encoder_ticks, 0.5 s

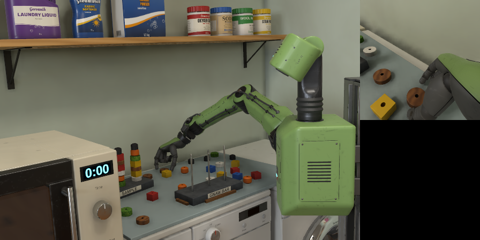R joints -43 113 64 33 147, 535 -563 33, 17 42 -89, 93 -36 0, 37, tips 15 11 124, 15 82 125, 6 44 74, -10 40 66. Torso joints 550. Base. Camera 254 1042 508, 12 -98 -17, -99 -12 -5
1562,3336,2779,2424,3716,37,15,11,124,15,82,125,6,44,74,-10,40,66,550,0,0,2048

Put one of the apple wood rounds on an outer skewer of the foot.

1558,3332,2788,2407,3720,37,15,11,124,15,82,125,6,43,74,-10,40,66,550,0,0,2048
